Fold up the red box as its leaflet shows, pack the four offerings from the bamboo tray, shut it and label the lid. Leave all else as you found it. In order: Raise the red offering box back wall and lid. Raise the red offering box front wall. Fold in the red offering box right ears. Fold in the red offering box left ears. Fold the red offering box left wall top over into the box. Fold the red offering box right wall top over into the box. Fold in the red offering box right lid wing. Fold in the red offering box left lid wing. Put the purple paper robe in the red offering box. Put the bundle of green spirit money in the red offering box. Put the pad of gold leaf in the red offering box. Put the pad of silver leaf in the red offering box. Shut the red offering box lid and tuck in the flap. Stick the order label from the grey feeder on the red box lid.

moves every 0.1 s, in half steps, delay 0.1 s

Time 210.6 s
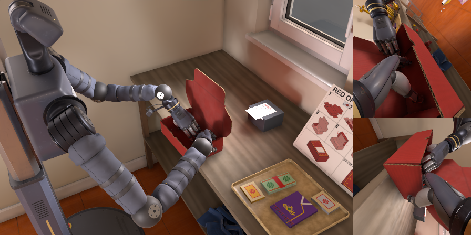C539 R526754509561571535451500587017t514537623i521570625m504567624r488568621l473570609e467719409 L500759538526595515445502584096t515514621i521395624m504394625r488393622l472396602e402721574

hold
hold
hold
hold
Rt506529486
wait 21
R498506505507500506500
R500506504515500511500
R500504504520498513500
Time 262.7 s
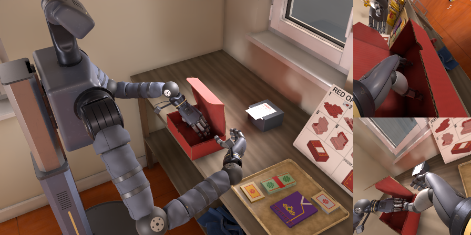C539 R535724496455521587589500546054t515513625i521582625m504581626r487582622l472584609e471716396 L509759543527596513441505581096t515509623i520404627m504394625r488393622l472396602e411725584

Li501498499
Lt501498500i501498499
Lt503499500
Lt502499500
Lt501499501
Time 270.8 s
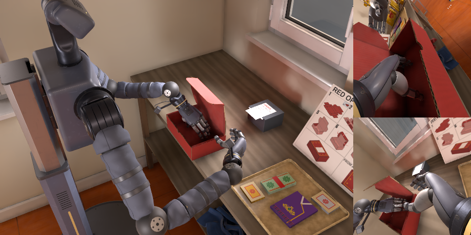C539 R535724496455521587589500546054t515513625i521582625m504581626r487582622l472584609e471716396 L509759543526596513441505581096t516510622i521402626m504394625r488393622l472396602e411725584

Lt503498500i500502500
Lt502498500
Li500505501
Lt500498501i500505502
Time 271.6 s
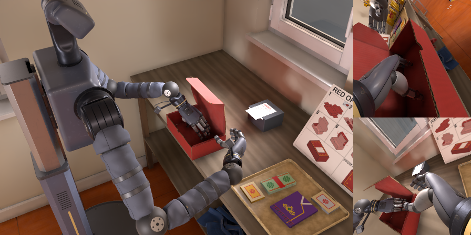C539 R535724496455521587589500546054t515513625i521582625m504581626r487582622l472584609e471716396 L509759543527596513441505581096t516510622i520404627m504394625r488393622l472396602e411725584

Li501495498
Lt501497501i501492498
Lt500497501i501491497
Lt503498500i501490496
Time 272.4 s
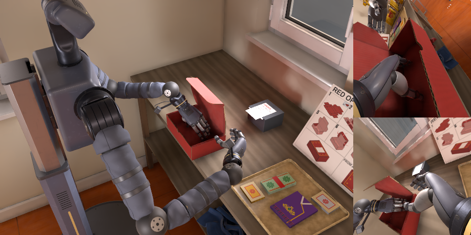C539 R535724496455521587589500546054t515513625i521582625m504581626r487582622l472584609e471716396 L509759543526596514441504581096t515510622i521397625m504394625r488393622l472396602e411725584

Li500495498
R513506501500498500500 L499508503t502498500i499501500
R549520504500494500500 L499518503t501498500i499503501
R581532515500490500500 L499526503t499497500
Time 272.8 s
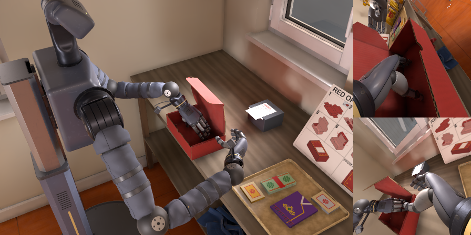C539 R537725496454521586588500547054t515513625i521582625m504581626r487581622l472584609e472716397 L509759543526595514441504581096t515511622i521394624m504394625r488393622l472396602e411725584

R588534538 Lt504497501
R574528550 Lt503496502i501498499
R542516535498500501500 L499522507t504495502
hold
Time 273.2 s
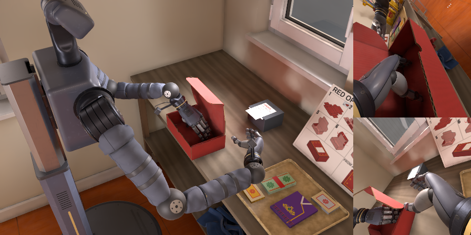C539 R554731503451520585586500551054t515513625i521582625m504581626r487581622l472584609e485718414 L509760542526595514441504581096t514513621i520396625m504394625r488393622l472396602e411725584

Li502497499
Li502496499
hold
hold
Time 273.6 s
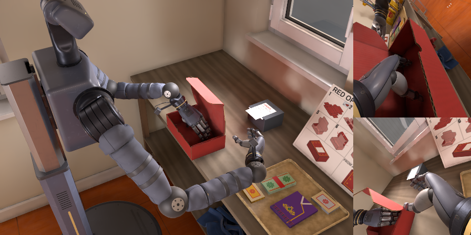C539 R554731503451521584586500550054t515513625i521582625m504581626r487581622l472584609e486718416 L509760542526595515441504581096t514512621i521395624m504394625r488393622l472396602e411725584

R503502503 Lt505496502
Lt503496502
hold
R503502503 Lt504496501
Lt503496501
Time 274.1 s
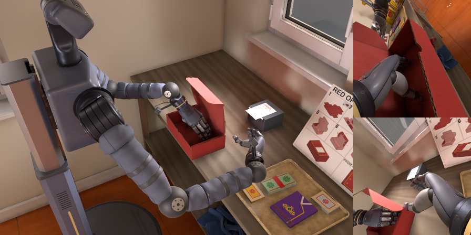C539 R554731503451521585586500550054t515513625i521582625m504581626r487581622l472584609e486718416 L509760542526595515441503580096t514512622i521394624m504394625r488393622l472396602e411725584

Lt505496501
Lt504496501
Lt500495501
Lt504496502
Lt503496502
hold
Lt505496502
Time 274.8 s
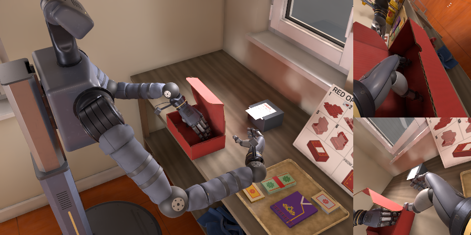C539 R554731503451521585586500550054t515513625i521582625m504581626r487581622l472584609e486718416 L509760542526595515441503580096t514513621i521394624m504394625r488393622l472396602e411725584

hold
Lt503495501
Lt504496501i501499500
hold
Lt503495502
Lt500495501
Lt503495502i501499500
Lt505496502
hold
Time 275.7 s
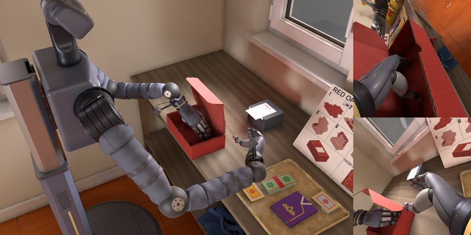C539 R554731503451521585586500550054t515513625i521582625m504581626r487581622l472584609e486718416 L509760542526595515441504580096t514513621i521394624m504394625r488393622l472396602e411725584

Lt503495501
R497504519 Lt500495501
R489504541 Lt505495501i501500500
R476506546 Lt501495501
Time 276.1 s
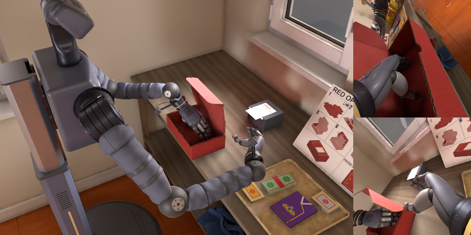C539 R553731505451521584586500550054t515513625i521582625m504581626r487581622l472584609e486718416 L509760542526595515441503581096t513513621i521393624m504394625r488393622l472396602e412725584

R466508533 Lt505495502
R455506516e473508474 Lt503495502
R446502504e467506461 Lt504496502i502501500
R445496507
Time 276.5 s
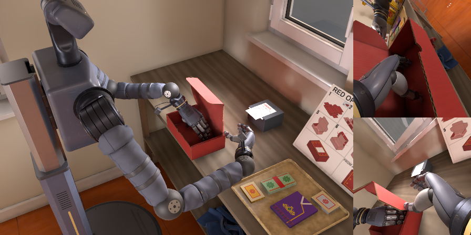C539 R545732511451521585587500550053t515514625i521582625m504581626r487581622l472584609e482720415 L509760542526595515441504581096t514513621i521393624m504394625r488393622l472396602e411725584

R447488519t500498500
R465488520500500500500t500497500 Lt505495502i501502501
R486496512t501496500 Lt503495501i501503501
Lt505495501i501504501
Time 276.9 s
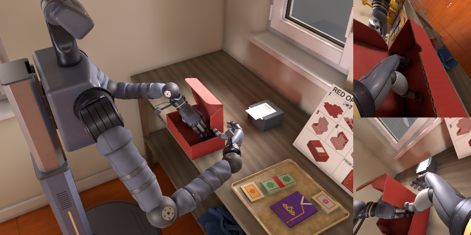C539 R535730513451521585587500550052t514514625i521582625m504581626r487581622l472584609e477721409 L509760542526595515441504581096t514513621i521394624m504394625r488393622l472396602e411725584

Lt504495501i501505501
Li501506502
Rt501498499 Lt504495502i501508502
Li500510503
Lt503494502i500512503
Rt502498500 Li500513503
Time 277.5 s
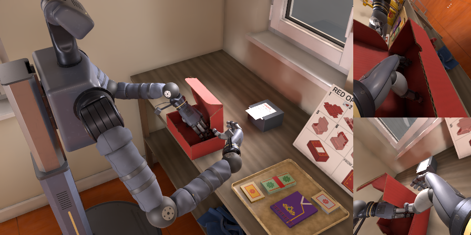C539 R535730513451521585586500550054t515512624i521582625m504581626r487581622l472584609e477721409 L509760542527595514441504581096t514514621i521394624m504394625r488393622l472396602e411725584

Lt504494502i501514503
Rt502499501 Lt505494502
Li501513503
hold
Li501512503
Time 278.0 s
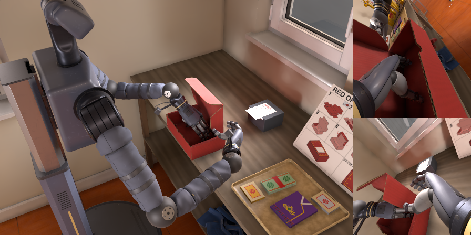C539 R535730513451521585586500550055t515511624i521582625m504581626r487581622l472584609e477721409 L509760542527595513441505581096t514515620i521397624m504394625r488393622l472396602e411725584

Rt501500500
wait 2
Li501513503
Lt504494503
Li501512503
Rt500500501
Lt501493502
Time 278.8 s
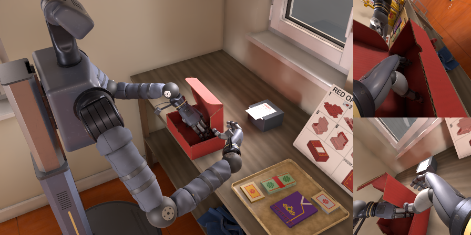C539 R535730513451521585586500550055t515512624i521582625m504581626r487581622l472584609e477721410 L509759542527595513441505581096t514515621i521398625m504394625r488393622l472396602e411725584

Lt505494502
Lt504494502
Lt506494502
Rt500500499 Lt505494502
Lt501493502
Lt505494502
Li502511502
Lt505494502
Rt499501500 Lt501493502
Lt503493502
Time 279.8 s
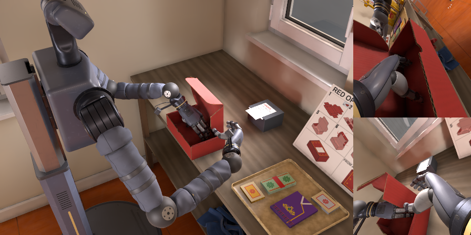C539 R535730513451521585586500550054t515512624i521582625m504581626r487581622l472584609e477721409 L509759542527595513441506581096t514515621i521398625m504394625r488393622l472396602e411725584

Lt505494502i501512503
hold
Lt503494502
Li501511502
Lt504494502
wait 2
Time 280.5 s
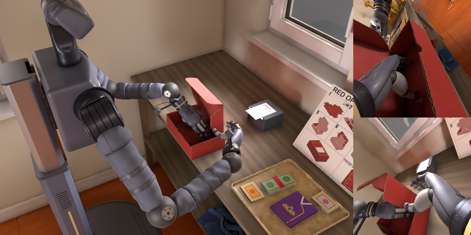C539 R535730513451521585586500550054t515512624i521582625m504581626r487581622l472584609e477721409 L509759542527595513441506581096t514514620i521398625m504394625r488393622l472396602e411725584

Li501512503
Lt505494502
hold
Li502511502
Lt501493502
Rt501500500
Lt503494502
Lt504494503i501512503
L497524508
hold
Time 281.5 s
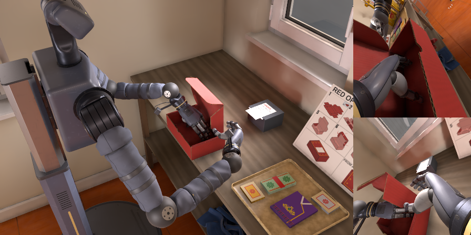C539 R535730513451521585586500550054t515512624i521582625m504581626r487581622l472584609e477721409 L509759542527595513441506581096t513515620i521398625m504394625r488393622l472396602e411725584

Lt505494502i501511502
Rt500500501 Lt503493502
Lt501493502
Lt504493502
Lt506494502
Lt505494502
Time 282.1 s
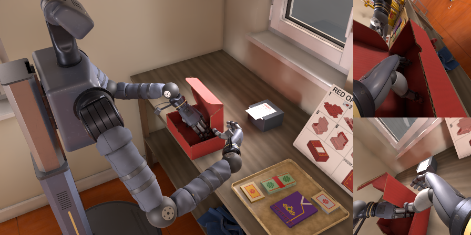C539 R535730513451521585586500550054t515513625i521582625m504581626r487581622l472584609e477721409 L509759542527595513441506581096t514515620i521398625m504394625r488393622l472396602e411725584

hold
Rt500499499
R501502504 Lt503493502i502511503
R495494526 Lt505494503
R491486553
R499484567
R512488568 Lt500493502i502510502
